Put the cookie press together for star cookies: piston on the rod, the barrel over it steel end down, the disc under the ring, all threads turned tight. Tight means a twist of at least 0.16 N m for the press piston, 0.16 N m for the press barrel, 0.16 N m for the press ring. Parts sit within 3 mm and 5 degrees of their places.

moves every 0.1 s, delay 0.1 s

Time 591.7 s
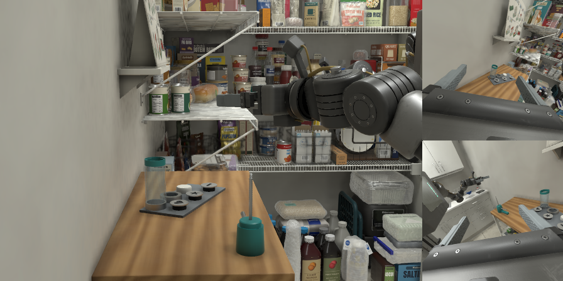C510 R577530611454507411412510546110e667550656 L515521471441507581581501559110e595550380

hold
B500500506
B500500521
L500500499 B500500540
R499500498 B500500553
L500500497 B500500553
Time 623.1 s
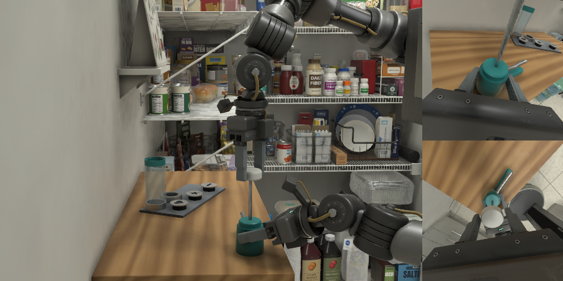C510 R520565500500600500543500590055e546467550 L518596500421537549553500585058e628590436

R500499500500438500500e501499499
R500499501500438500500e500499500
R500500501500438500500e500500500
R501500500500439500500e500500499
R500500500500438500500e500500500
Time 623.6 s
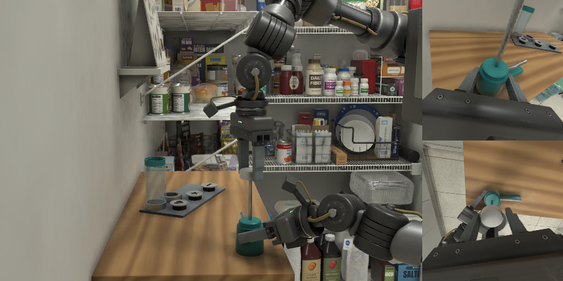C510 R520565500500600500453500588055e546467550 L518596500421537549553500585058e628590436

R500500500500438500500e500500500
R500500500500438500500e499502501
R500500500500438500500e499502501
R500500500500451500500
R500500500500473500500e499502501
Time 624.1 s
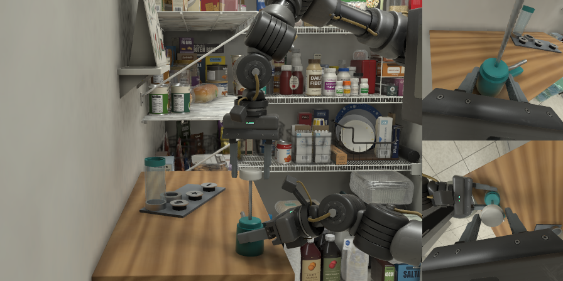C510 R519565500500600500400500498055e546467549 L518596500421537549553500585058e628590436

R501500500500491500500
hold
R500499500500500500460
R500499500500500500460
R500499500500500500460
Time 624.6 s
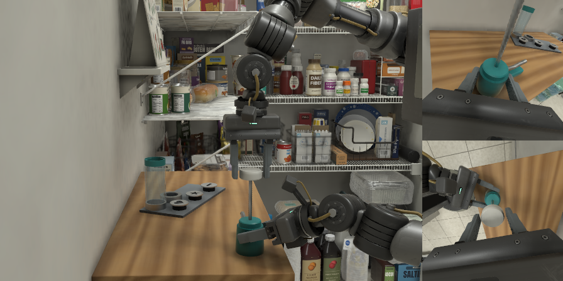C510 R520565500500600500401500490047e546468550 L518596500421537549553500585058e628590436

R500500500500500500460
R500500500500500500490
R500500500500500500490
R500500500500513500490
R500500500500534500500
R500500500500551500500
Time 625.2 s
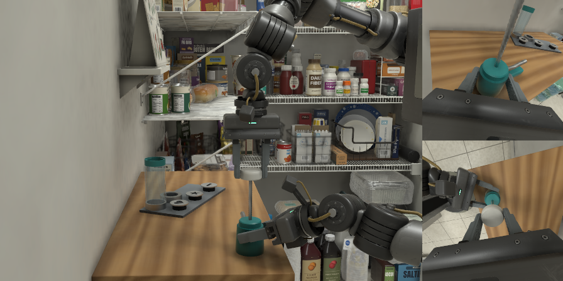C510 R520565500500600500400500508046e545469550 L518596500421537549553500585058e628590436

R500500500500559500500
R500500500500560500500
R500500500500560501500
R500500500500560501500e497509504
R500500500500560501500e499503502
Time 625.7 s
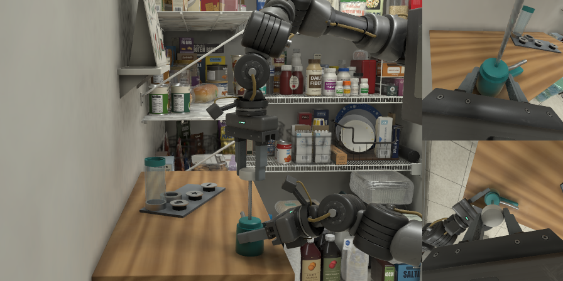C510 R520565500500600500445500583046e543475552 L518596500421537549553500585058e628590436

R500500501500560501500e500499501
R500500501500560501500e499501501
R499500501500560500500e500500500
R499500501500560500500e500500499
R500500501500559500500e500500499
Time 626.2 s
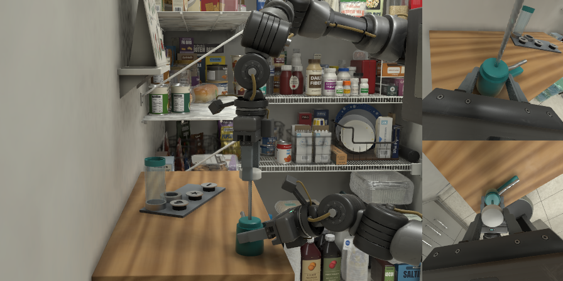C510 R520565499501600500550500586046e543476553 L518596500421537549553500585058e628590436

R500501501500560501500e500499500
R500501501501560500500
R500501501500560500500e500500499
R500501501500560500500e500499500
R500500501500561500500e500499500
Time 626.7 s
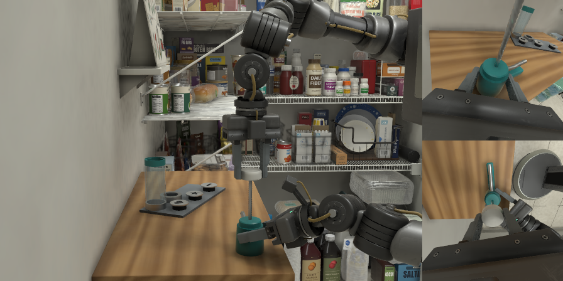C510 R520565499500600500600500504046e543476553 L518596500421537549553500585058e628590436

R500501501500557500500e500500499
R500500501500552500500
R501500501500542500500e499503500
R501500501500532500500e500500499
R500500501500521500500e502494498
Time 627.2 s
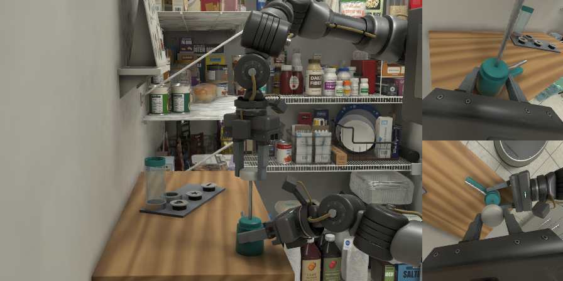C510 R520565499500600500573500432046e543477553 L518596500422537550554500584058e628590436

R500500501500511500500
hold
hold
hold
R500500500500502500512
hold
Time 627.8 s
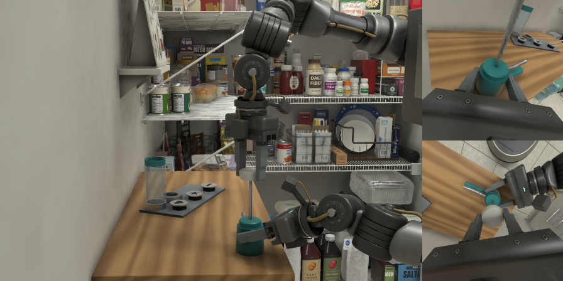C510 R520565500500600500567500426045e543475553 L518596500422537551555500584058e627590435

hold
hold
R501496500501500499500
R501489501503500498500
R497482509505492495500
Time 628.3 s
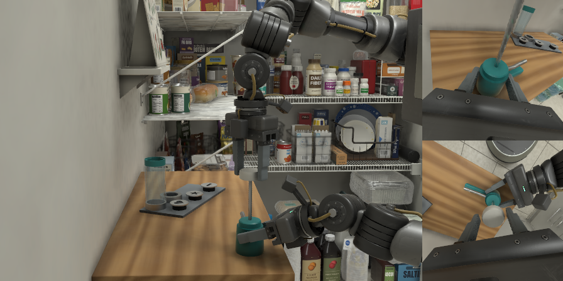C510 R520563500501600501566500425057e543475552 L518596500421537549553500585058e628590436

R491479523509476493500
R483484539512462491515
R477493551515453492500e512485479
R472501557516450494500e510488483
R470504559517448496500e505493492
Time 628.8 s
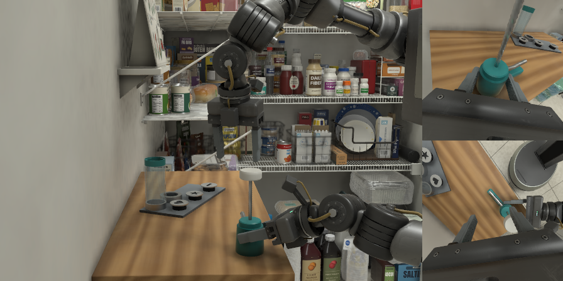C510 R511558518505597524597501476072e548467544 L518596500421537549553500585058e628590436

R469505558518448499500e498498508
R467505558518448503500e493497523
R466505557517448506500e489495539
R465504555516448509500e488494552
R465504552513448511500e487498570
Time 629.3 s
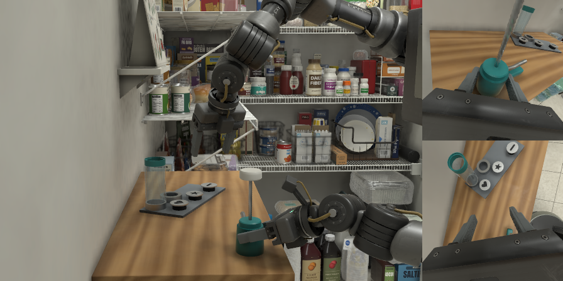C510 R495560546470586542581500559072e545465557 L518596500421537549553500585058e628590436

R465504549511447514500e487510592
R468504545508450514500e493520609
R472503539505456514500e503528612
R476502534503462513500e516526606
R482500526501471511500e522525588
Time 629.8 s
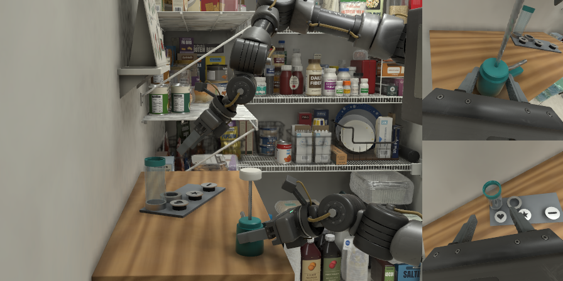C510 R480562566430571511515499599072e543473604 L518596500421537549553500585058e628590436

R487499519500478509500e523523569
R493499509499487506500e516516541
Re508508519
hold
hold
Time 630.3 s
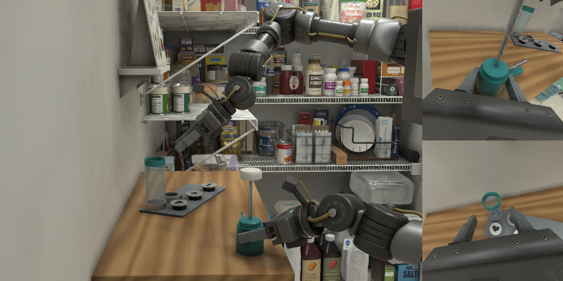C510 R476562572423564496494500600072e550479623 L518596500421537549553500585058e628590436

hold
hold
R496502500e499507501
R492506500e498512501
R486511500e497518500
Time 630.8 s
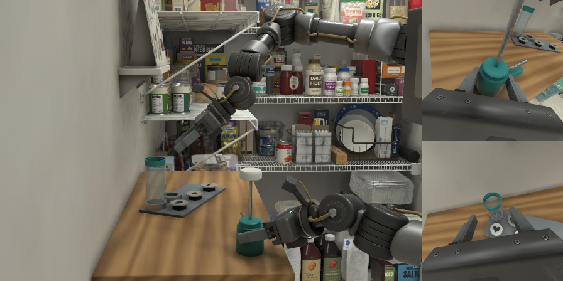C510 R475563572423564496495500600072e549482623 L518596500421537549553500585058e628590436

R483514499e495518496
R480516499
R479516498
R479517498e495518491
R480516499e496523494
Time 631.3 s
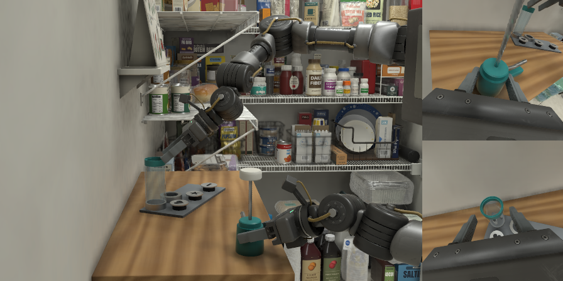C510 R465571571424564496495500600072e546490619 L518596500421537549553500585058e628590436

R484513500e496519495
R489509500e497513496
R495504499
R499501500500500500460
R500499500500500500460
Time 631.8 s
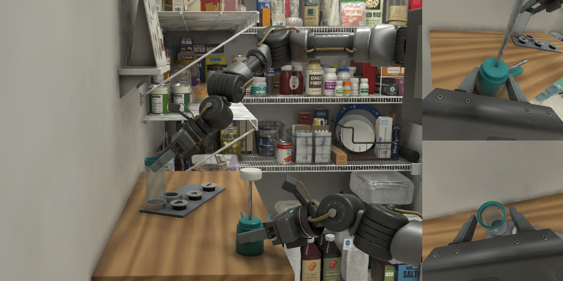C510 R460575571423564496495500600072e545496618 L518596500421537549553500585058e628590436

R500499500500500500460
R500500500500500500460
R500500500500500500490
R500500500500500500490
R500500500500500500490
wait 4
R501493500
R503484500
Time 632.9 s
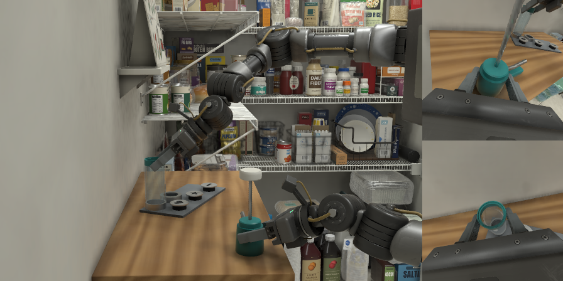C510 R460575571424564496495500600056e545496618 L518596500421537549553500585058e628590436

R511471498500497500500
R522463494500495500500
R529462482500492500500
R532467469500491500500e504474502
R532471458500491500500
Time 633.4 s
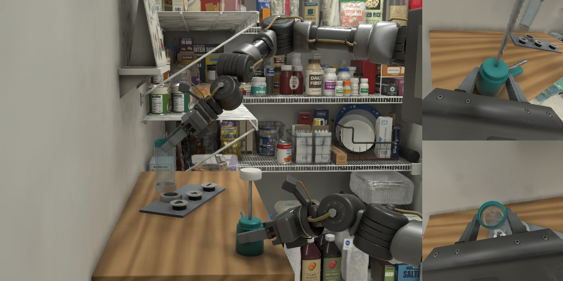C510 R470559565424564489485500599056e549485623 L518596500421537549553500585058e628590436

R531472454500491500500
R531473453500491500500
R531473454500490500500
R531474455500491500500e496475478
R531473455500491500500e496473474
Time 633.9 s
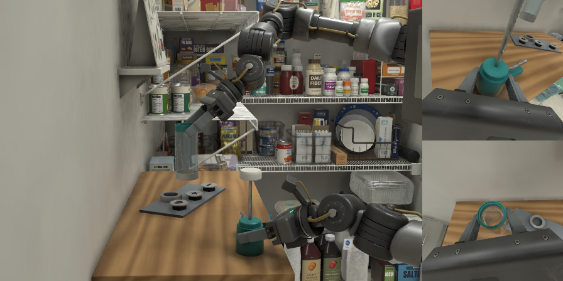C510 R486546543427564477470500596056e547474615 L518596500421537549553500585058e628590436

R531474455500491500500e497473472
R531474455500491499500
R531473455500491499500
R531474455500491500500
R532476454500490500500
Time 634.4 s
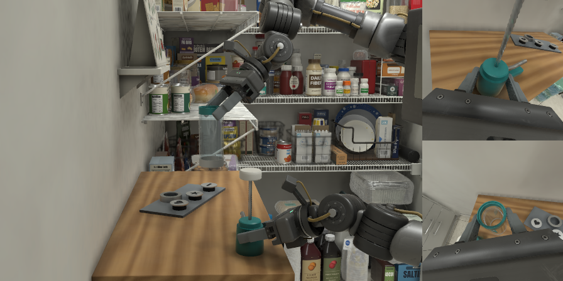C510 R501533522431564467456500590056e547461601 L518596500421537549553500585058e628590436

R533479454500490500500e503476464
R534486455500491500500
R532493458500492500500
R525500468500494500500
R516502479500496500500
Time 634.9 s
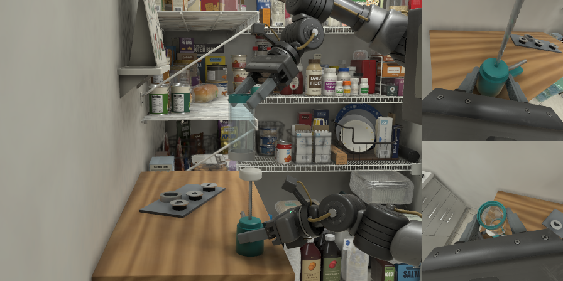C510 R516527501436564457444500583056e547453584 L518596500421537549553500585058e628590436

R508502491
R503501497500499500500
hold
hold
R500505501
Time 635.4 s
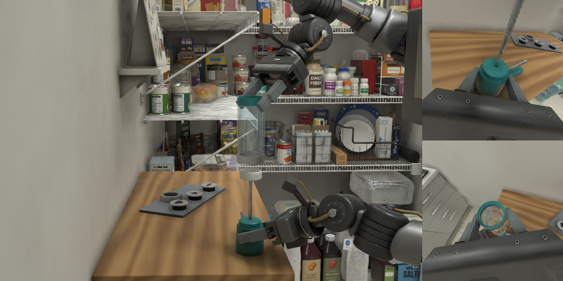C510 R518528499437564456443500582056e547453581 L518596500421537549553500585058e628590436

R501511501
R501517501
R501518500
R500521500
R500524500
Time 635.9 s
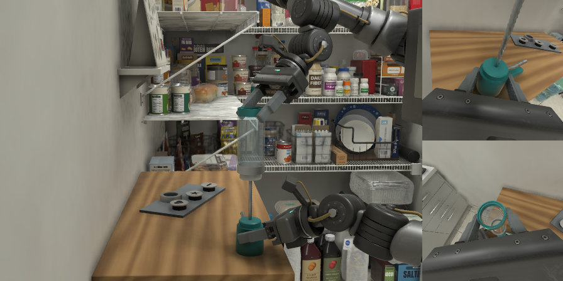C510 R518535499437564456443500582056e545459580 L518596500421537549553500585058e628590436

R500535501e489528496
R500543501e488534495
R501544500e489535497
R501537500e491534499
R501527500e494525500
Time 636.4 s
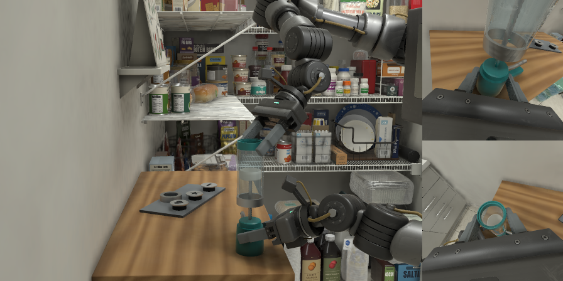C510 R518554499437564456443500582056e539475578 L518596500421537549553500585058e628590436

R501519501e496519501
R500514500e498512501
R501511500
R500507500
hold
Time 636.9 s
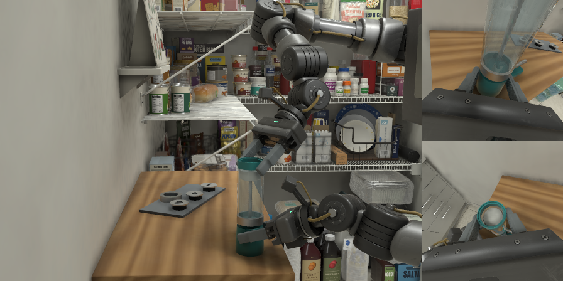C510 R518561499437564456443500582056e538481578 L518596500421537549553500585058e628590436

hold
R500502501500500500515
hold
hold
hold
